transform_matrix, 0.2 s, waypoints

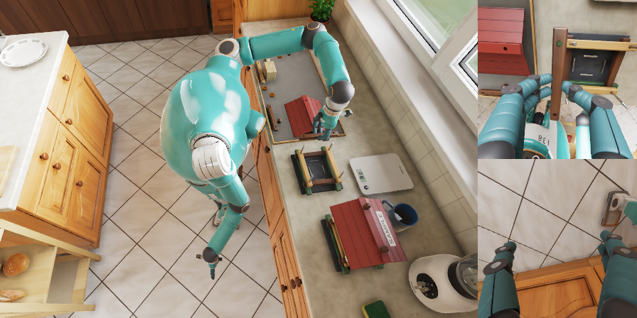R 2 -435 414, 1 0 -100, 0 100 0, 126, tips 0 -75 146, 12 74 147, -12 74 147. L 410 -26 1054, -2 4 -100, 22 -97 -4, 12, tips 0 14 145, 12 -15 147, -12 -15 146. Base. Camera 149 -631 1866, -4 50 -86, 100 8 0
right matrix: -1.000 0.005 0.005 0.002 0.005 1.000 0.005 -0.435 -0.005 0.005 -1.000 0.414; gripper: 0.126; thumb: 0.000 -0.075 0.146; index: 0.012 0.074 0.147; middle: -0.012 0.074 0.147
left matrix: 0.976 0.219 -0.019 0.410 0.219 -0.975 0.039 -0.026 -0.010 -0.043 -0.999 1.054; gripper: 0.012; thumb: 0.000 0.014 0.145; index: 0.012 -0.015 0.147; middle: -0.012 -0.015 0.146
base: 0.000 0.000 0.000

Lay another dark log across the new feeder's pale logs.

left matrix: 0.975 0.223 -0.016 0.412 0.224 -0.973 0.047 -0.032 -0.005 -0.049 -0.999 1.052; gripper: 0.000; thumb: 0.000 -0.011 0.132; index: 0.012 0.005 0.138; middle: -0.012 0.004 0.137
